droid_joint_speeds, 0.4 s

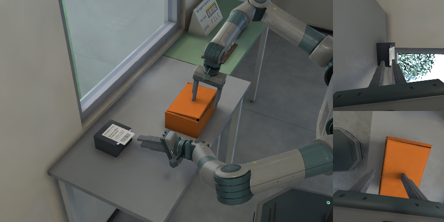R joints 110 25 -108 104 -80 77 -4, 599 -84 112, 9 -2 -100, 98 -18 9, 89. L joints 97 42 -124 110 -9 -51 33, 793 193 87, 93 -23 -27, 29 6 95, 25. Torso joints 573. Base. Camera 401 1252 1236, 20 -72 -66, -96 -27 0

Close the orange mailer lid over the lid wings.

[0.01, 0.00, 0.02, -0.03, 0.05, 0.03, -0.03, 0.31, -0.09, 0.01, 0.08, -0.08, -0.05, 0.06, -0.13, 0.80, 0.015, 0.000, 0.000, 0.000]
